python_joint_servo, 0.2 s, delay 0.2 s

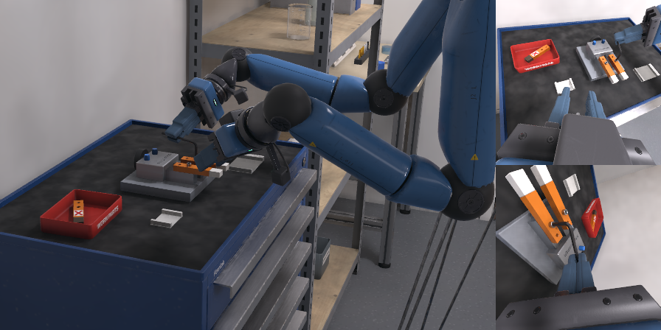R joints -5 21 82 52 -73 25, 633 5 96, 34 79 -52, 18 49 85, 4. L joints 19 -11 132 36 -82 -40, 478 216 136, 69 -38 -62, -48 -88 0, 30. Torso joints 802. Base. Camera 19 1482 639, 28 -89 -35, -95 -31 4
right.servo_j([-0.092, 0.359, 1.430, 0.902, -1.280, 0.431])
right.gripper.move(0.004)
left.servo_j([0.332, -0.197, 2.307, 0.626, -1.431, -0.695])
left.gripper.move(0.030)
torso.move(0.802)
base.move(0.000, 0.000, 0.000)

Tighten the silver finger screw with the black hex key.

right.servo_j([-0.112, 0.254, 1.578, 0.792, -1.160, 0.619])
right.gripper.move(0.000)
left.servo_j([0.329, -0.198, 2.308, 0.624, -1.430, -0.693])
